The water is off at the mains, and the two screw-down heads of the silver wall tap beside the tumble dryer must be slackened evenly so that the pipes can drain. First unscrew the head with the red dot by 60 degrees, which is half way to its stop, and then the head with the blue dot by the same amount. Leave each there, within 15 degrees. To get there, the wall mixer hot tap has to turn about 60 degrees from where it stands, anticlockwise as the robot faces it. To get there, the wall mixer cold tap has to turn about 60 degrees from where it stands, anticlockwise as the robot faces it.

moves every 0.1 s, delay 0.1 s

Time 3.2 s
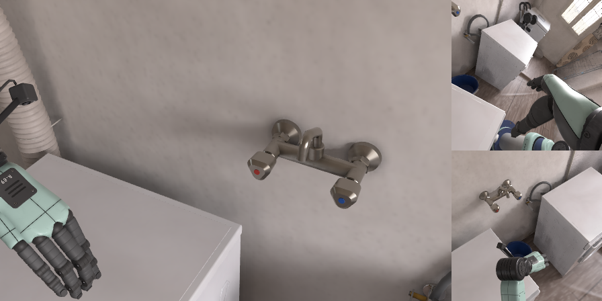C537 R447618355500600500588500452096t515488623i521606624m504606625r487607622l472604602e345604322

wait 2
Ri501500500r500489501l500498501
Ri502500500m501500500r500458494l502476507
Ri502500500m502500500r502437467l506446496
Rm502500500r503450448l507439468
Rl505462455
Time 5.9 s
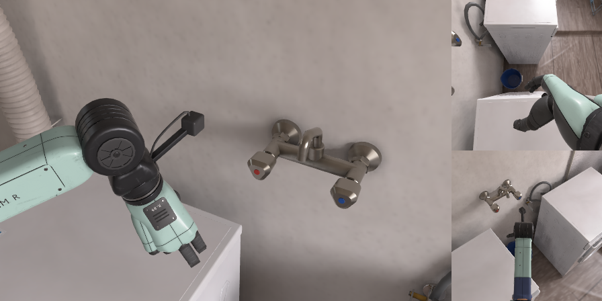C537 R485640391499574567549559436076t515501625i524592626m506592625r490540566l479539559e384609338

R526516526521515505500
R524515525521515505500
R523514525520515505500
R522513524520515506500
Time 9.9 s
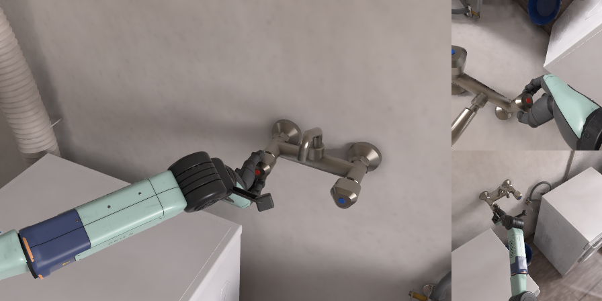C537 R517650439547500588498600501040t515520625i524574626m506576625r490540566l479539560e408628347

Rt501516497i499489498m500491498r500500498l500500499
R500500500t502531490i498480495m500483495r500500497l500500497
Rt504541483i497475493m500479493l501500497
R500500500498500497500r500500497
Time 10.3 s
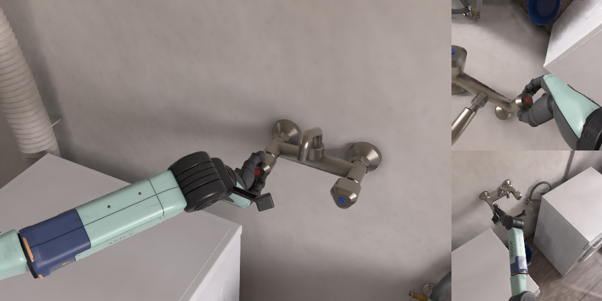C537 R517649439547500588498600501036t515523624i524573625m506574625r490540564l479539558e408628347

R500500500495500492500t504541482i497474492m499479492r500500497l501501497
R500500500491500484500
R500501500487500476500r500500497l500500498
R501501499483500469500t502540483r500500497l500500498
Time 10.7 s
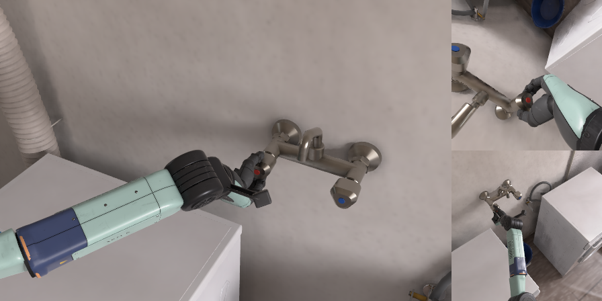C537 R517649439547500588505600497035t517523624i523573625m506573625r491540561l479540555e406629348

R502501499480501465500
R503501498479501463500t496541482m500483494r499501498l500501498
R503501498479501462500
R503500498479501462500t494541482m501484494r500501498
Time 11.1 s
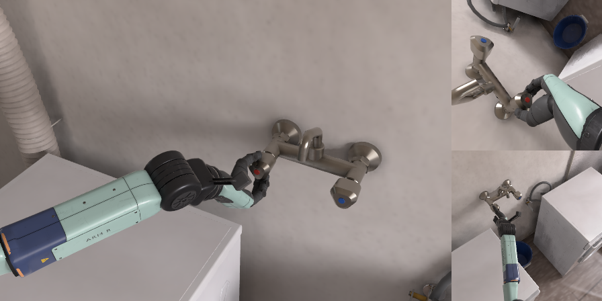C537 R517650439547500588538590480034t523523624i522573625m505570624r490540558l479540553e398635352

R503500498479501462500e478531512
R503499498480501465500t492541482r500501499l500501499e482523508
R503499498484500470500e487518506
R502499499488500479500e492515504
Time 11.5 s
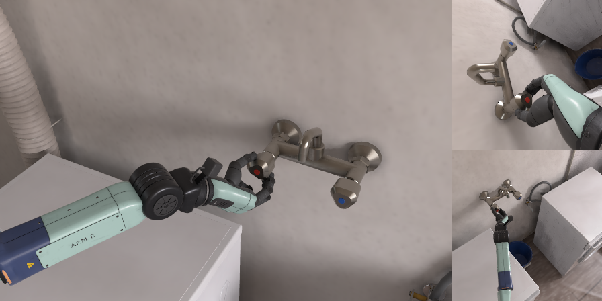C537 R517651439547500588571558462034t521522624i522573625m506570625r490542556l478541551e389645356

R501499499493500487500t493542482r499502499
hold
hold
hold
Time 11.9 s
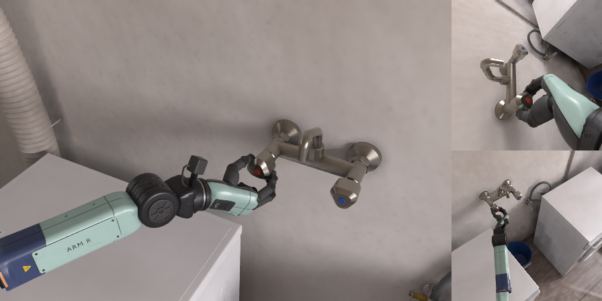C537 R518651439547500588579545458035t518522624i522573625m506571625r490543556l478542551e388647357

Rt494542482i500475493
hold
Rt496522493i500487497m500491497
R500500499t502500500i498500500m500499500
